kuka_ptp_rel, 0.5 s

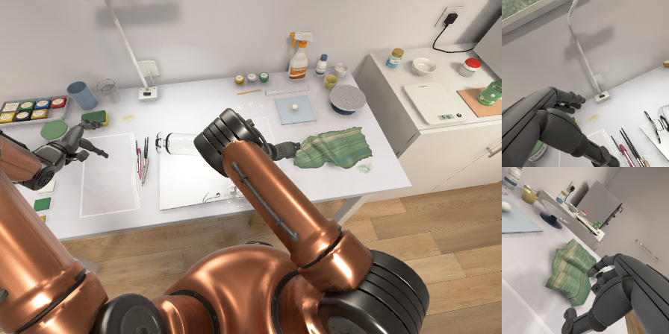R joints -34 91 -40 87 123 -42 -14, 520 -219 808, 24 -32 -92, 7 -94 34, 37, tips 13 6 95, 13 74 96, 5 37 62, -8 34 55. L joints 17 47 -27 99 -66 -50 59, 561 360 958, 35 -42 -84, -94 -16 -31, 81, tips 13 11 103, 18 -89 104, 3 -90 105, -11 -90 102. Torso joints 185. Camera 47 -10 1558, 50 -8 -86, -16 -99 0

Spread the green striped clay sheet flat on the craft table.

R: PTP_REL {A1 -1.90, A2 -1.90, A3 -0.93, A4 2.16, A5 1.26, A6 0.46, A7 -1.41}
R: GRIP(41.8)
R: SET_thumb({thumb_x 2.1, thumb_y -0.9, thumb_z 2.5})
R: SET_index({index_x -0.1, index_y 2.1, index_z 1.3})
